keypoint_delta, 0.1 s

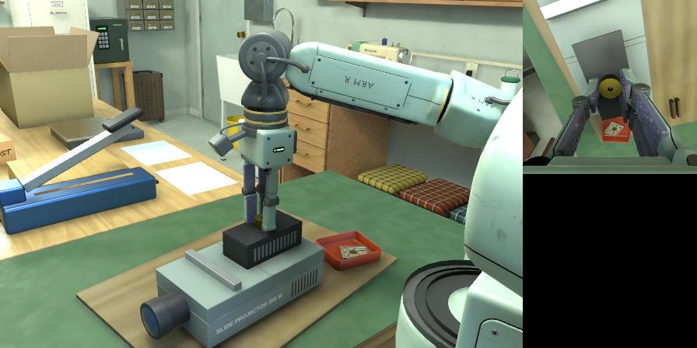R 8 326 662, 0 100 0, -46 0 89, 25. Base. Camera 471, 1 36 93, 100 -2 0

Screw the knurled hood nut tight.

R500500500479501505521501495 B500500500
